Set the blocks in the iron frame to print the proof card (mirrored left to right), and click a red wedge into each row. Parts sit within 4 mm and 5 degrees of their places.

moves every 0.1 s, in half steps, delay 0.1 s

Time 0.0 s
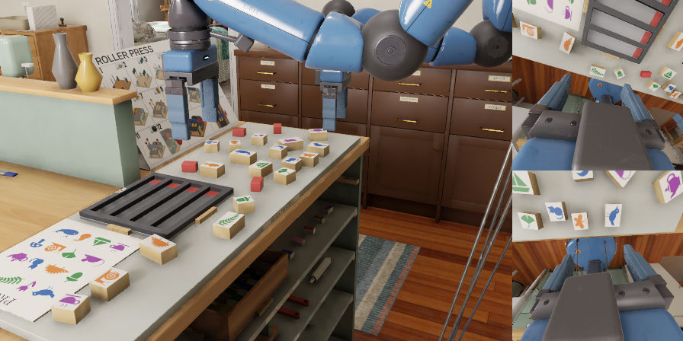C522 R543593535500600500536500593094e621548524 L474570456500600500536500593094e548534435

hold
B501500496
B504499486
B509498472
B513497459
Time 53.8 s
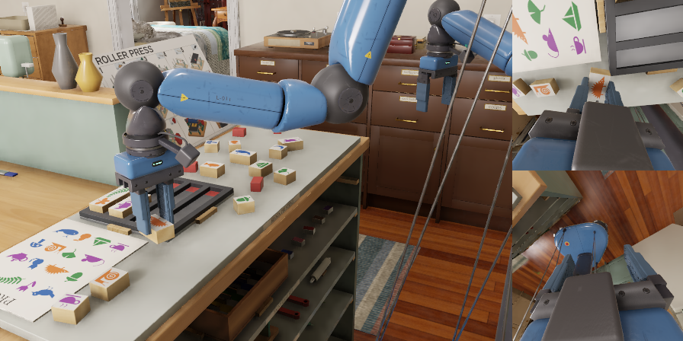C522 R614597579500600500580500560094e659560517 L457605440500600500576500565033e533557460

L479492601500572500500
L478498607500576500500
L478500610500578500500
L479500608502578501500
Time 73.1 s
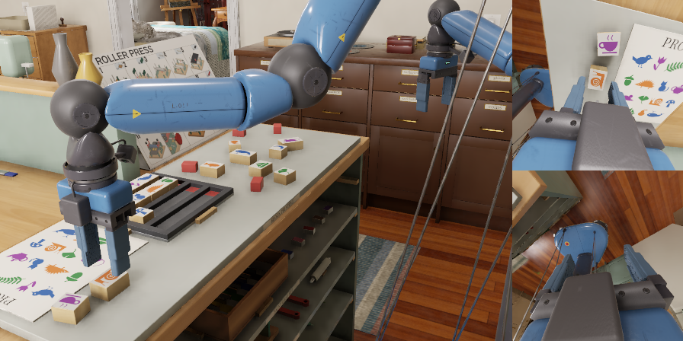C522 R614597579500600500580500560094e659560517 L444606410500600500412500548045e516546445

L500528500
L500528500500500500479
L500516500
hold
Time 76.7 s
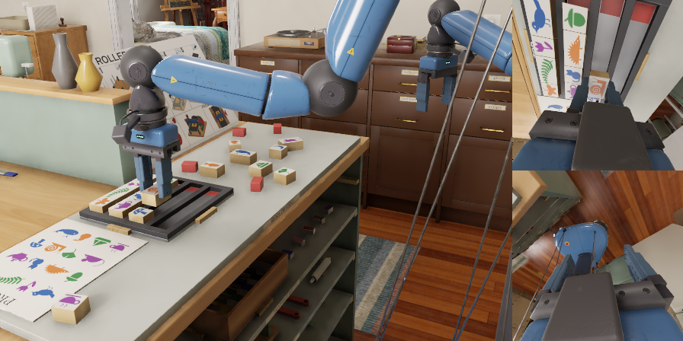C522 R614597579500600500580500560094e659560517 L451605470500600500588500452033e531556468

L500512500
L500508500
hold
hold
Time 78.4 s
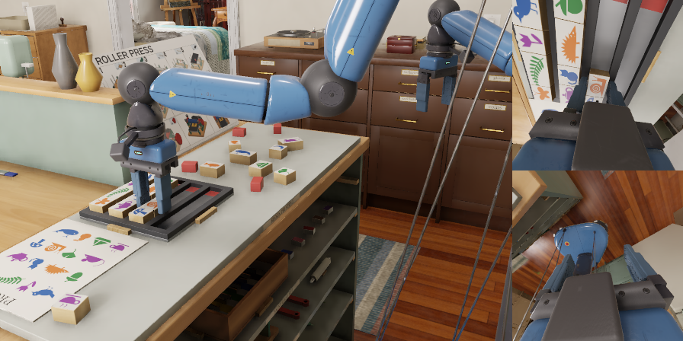C522 R614597579500600500580500560094e659560517 L450611468500600500588500452039e530556468

L502490501
L502480501
L502472501
L503470502500500500506
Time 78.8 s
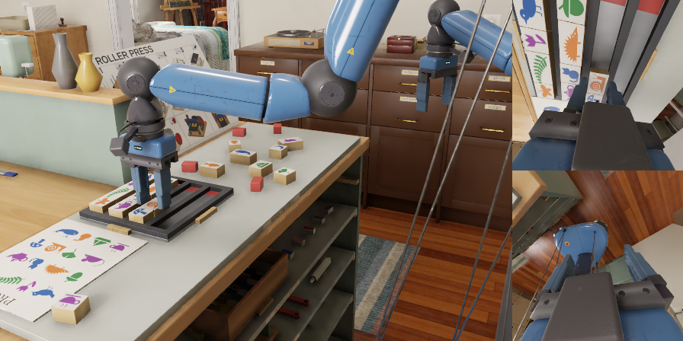C522 R614597579500600500580500560094e659560517 L450608468500600500588500452039e530556468

L519480511500502500500
L539492525500504500500
L567498543500506500500
L590500560500508500500
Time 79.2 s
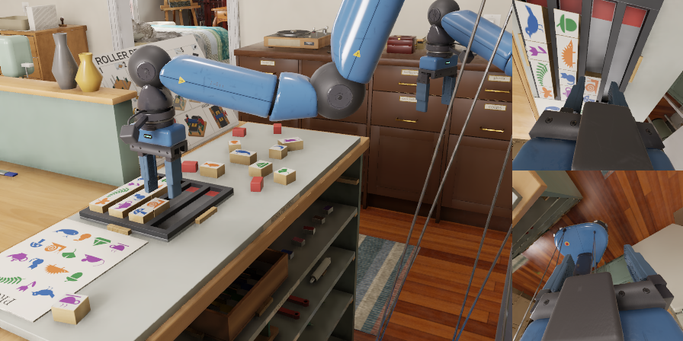C522 R614597579500600500580500560094e659560517 L456605472499600500587501451045e534558468

L606500568500508500500
L611500572501510498500
L612500573501510498500
L612502573501510498500
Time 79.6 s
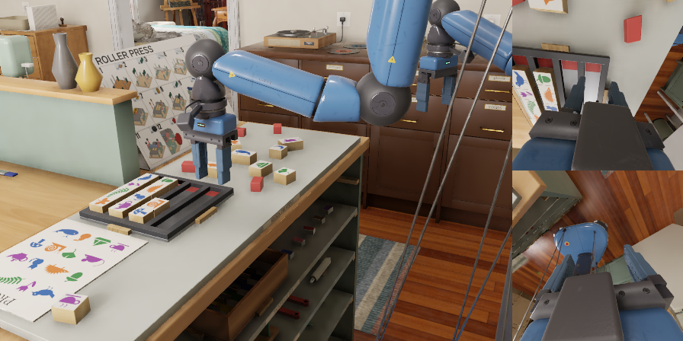C522 R614597579500600500580500560094e659560517 L480605487499600500583500445045e554562469

L611502575501510498500
L608500572501510498500
L595502563501508498500
L576504549501506498500
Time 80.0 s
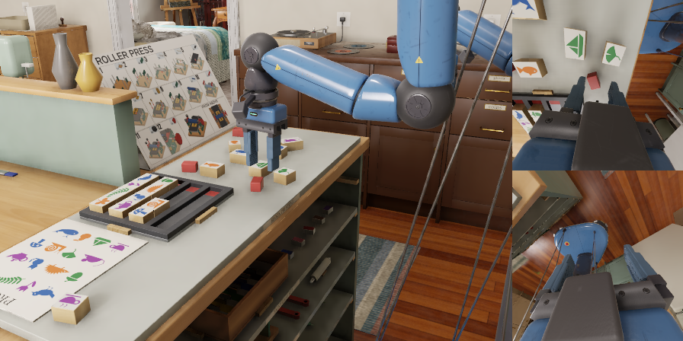C522 R614597579500600500580500560094e659560517 L504605502499600500579500438045e570562463

L547504531501504498500
L523504516
L507506507
L500508503
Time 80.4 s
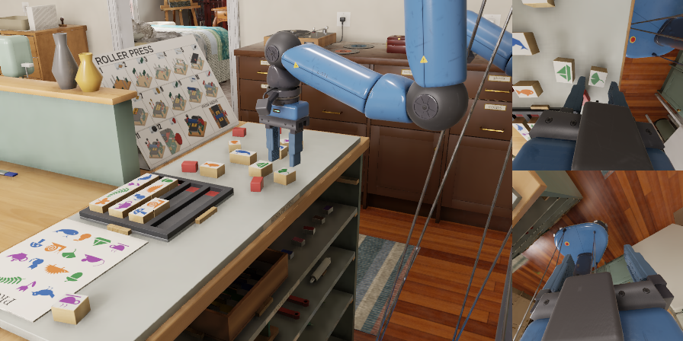C522 R614597579500600500580500560094e659560517 L513605508500600500577500437045e573561458

hold
hold
hold
L498510499500502500500
L500522497
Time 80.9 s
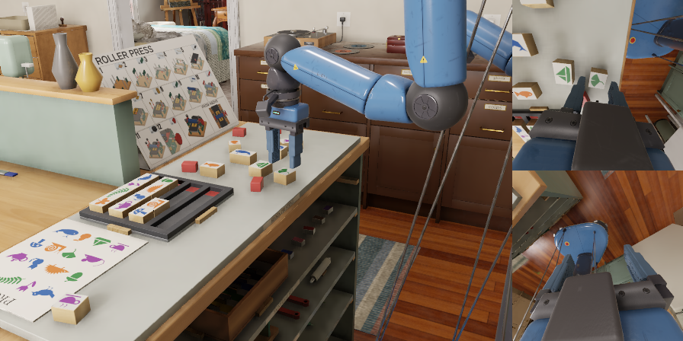C522 R614597579500600500580500560094e659560517 L513606509500600500577500437045e573561458

L500528497500502500500
L500528500500502500479
L500518500500500500500
hold
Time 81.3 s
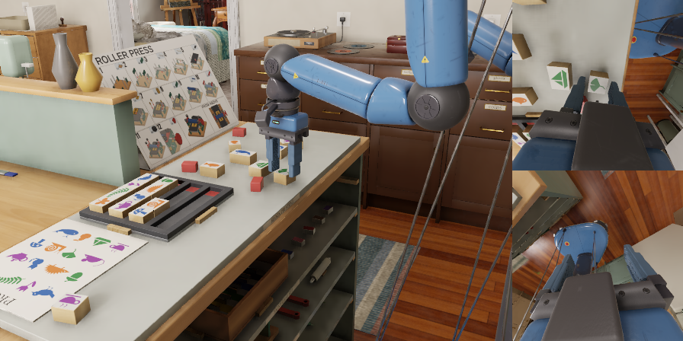C522 R614597579500600500580500560094e659560517 L513612508500600500576500435045e574561458

hold
hold
hold
L500498500
L500488500
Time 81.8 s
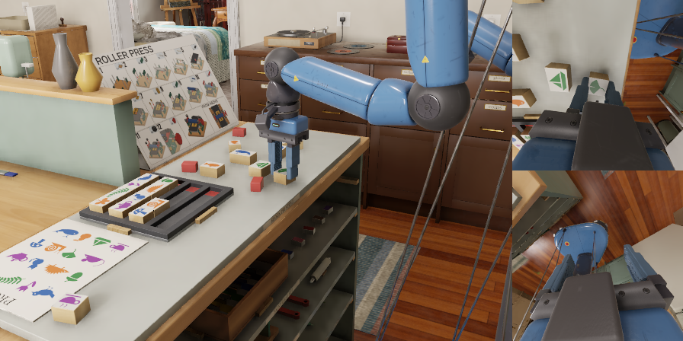C522 R614597579500600500580500560094e659560517 L513613508500600500576500436033e574561458

L497476498
L483464490500498500500
L466460483500496500500
L441468470500494500500
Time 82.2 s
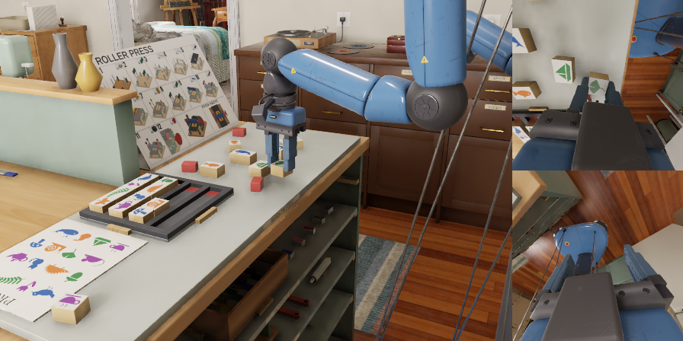C522 R614597579500600500580500560094e659560517 L510607507500600500577500436033e573561459

L417482458500492500500
L404492451499490502500
L400498448497490500500
L396500446499490502500
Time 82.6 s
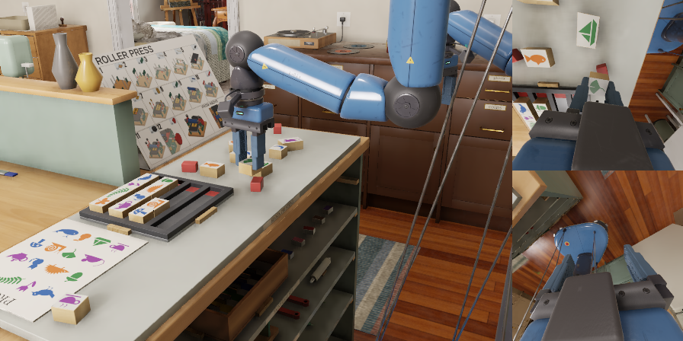C522 R614597579500600500580500560094e659560517 L492603497500600501581500442033e565562466

L398498447499490502500
L400498448499490502500
L401500449499490502500
L414508456499490502500
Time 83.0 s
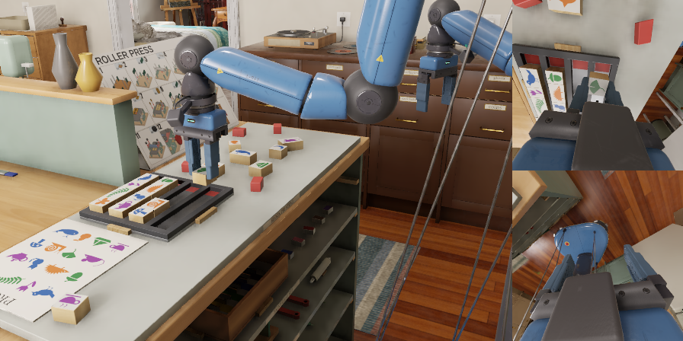C522 R614597579500600500580500560094e659560517 L469603486500600501585500448033e548561471

L430514464499492502500
L456516479
L480514490500498500500
L495510497
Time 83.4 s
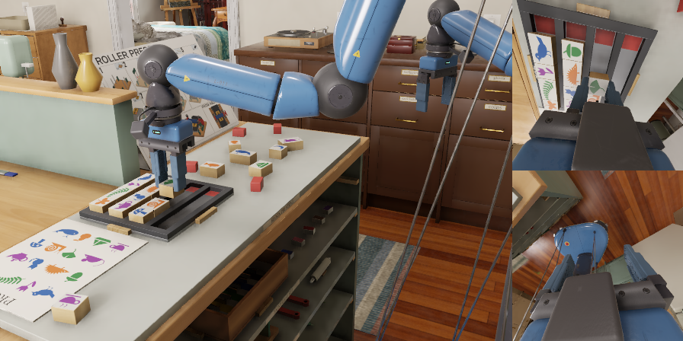C522 R614597579500600500580500560094e659560517 L456606479500600500588500452033e535558471

L500506500
hold
hold
hold
L500506497
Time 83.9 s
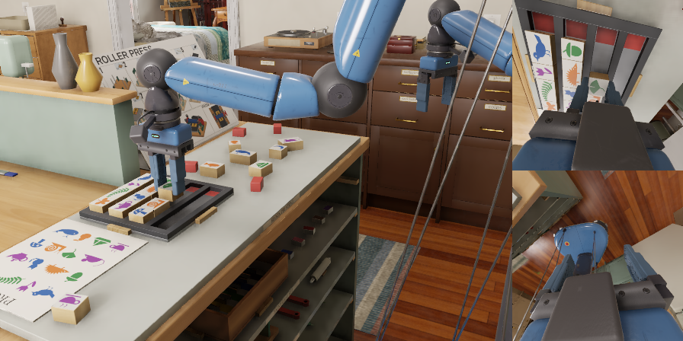C522 R614597579500600500580500560094e659560517 L456607479500600500588500452033e535558470

L497512493
L496516492
L496516492
L496510492
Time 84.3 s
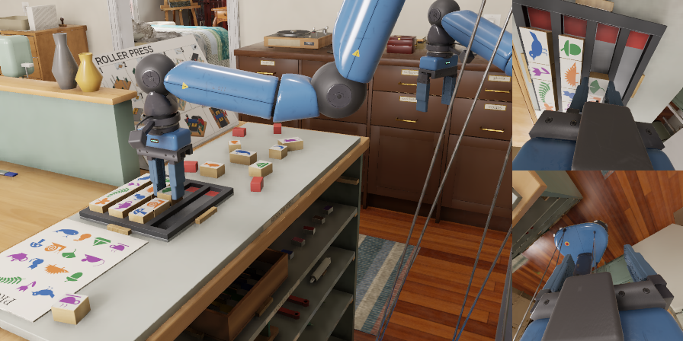C522 R614597579500600500580500560094e659560517 L456610478500600500588500452033e535558470

L496504492499500502510
L498500496499500502506
hold
hold
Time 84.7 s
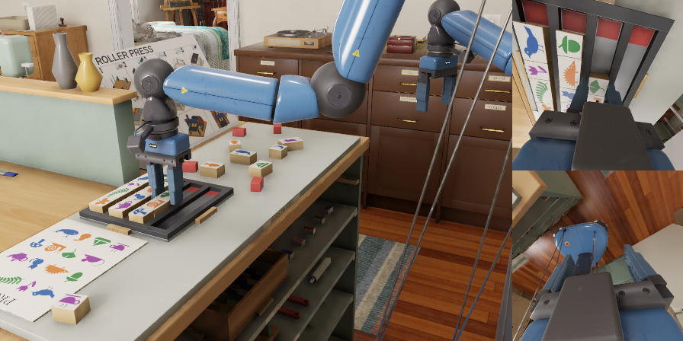C522 R614597579500600500580500559094e659560517 L455611477500600500588500452033e534558470

hold
hold
L500498500
L500490500
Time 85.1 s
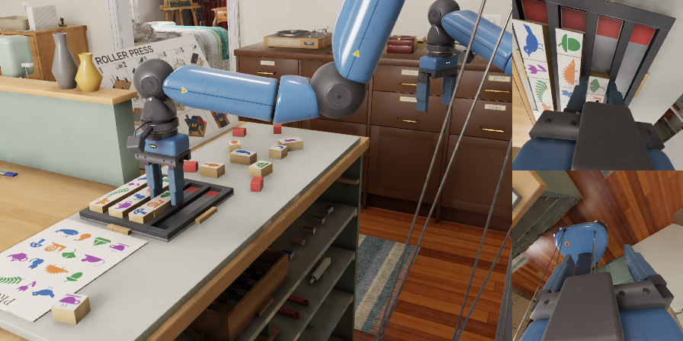C522 R614597579500600500580500560094e659560517 L455611476500600500588500452039e534558470

L502480501
L505472506
L512470514500504500506
L526480536500510500500
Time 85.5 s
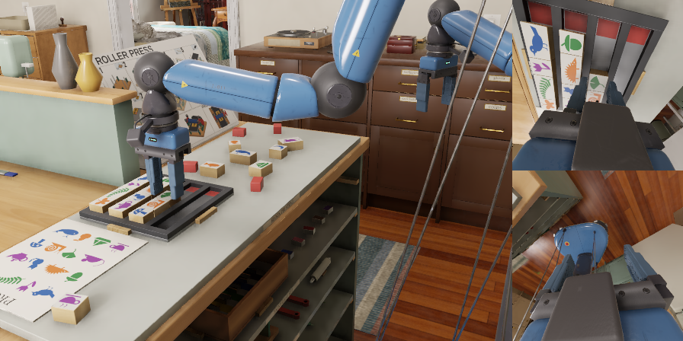C522 R614597579500600500580500560094e659560517 L455607477500600500588500452039e535558470

L546492560501514498500
L562498581501518498500
L572500596500524500500
L575500601500526500500
